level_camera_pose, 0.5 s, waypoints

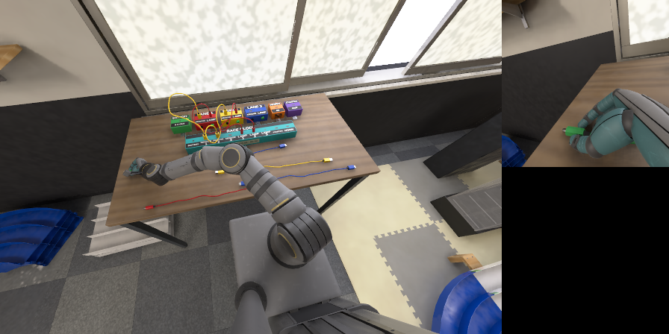R -513 615 364, -83 53 -18, -21 0 98, 5, tips 13 27 104, 13 51 105, 5 37 61. Base. Camera 625, 0 85 53, 100 0 0
R372654341417553482479500598005t500500500i500500500m500500500 B500500500

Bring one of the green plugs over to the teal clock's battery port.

R371654341417553482479500598000t500503501i500497500m500500501
